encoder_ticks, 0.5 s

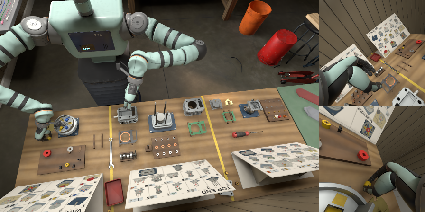R joints 81 66 -118 113 56 -79 159, 440 -339 19, 0 0 -100, 72 -70 0, 4, tips 13 26 105, 13 48 106, 5 36 62. L joints 65 72 -45 137 92 -87 102, 406 135 279, -5 -26 -97, -98 17 0, 30, tips 13 -18 105, 18 -61 105, 4 -60 105. Torso joints 279. Base. Camera 775 202 965, -43 10 -89, 14 99 5
2974,2802,710,3334,2689,1153,3855,4,13,26,105,13,48,106,5,36,62,2789,2871,1538,3610,3091,1057,3204,30,13,-18,105,18,-61,105,4,-60,105,279,0,0,2048

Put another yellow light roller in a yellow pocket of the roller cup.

2999,2838,716,3385,2689,1145,3835,0,15,40,99,15,35,101,5,36,57,2789,2871,1538,3611,3091,1057,3204,30,13,-18,105,18,-60,105,4,-61,105,279,0,0,2048
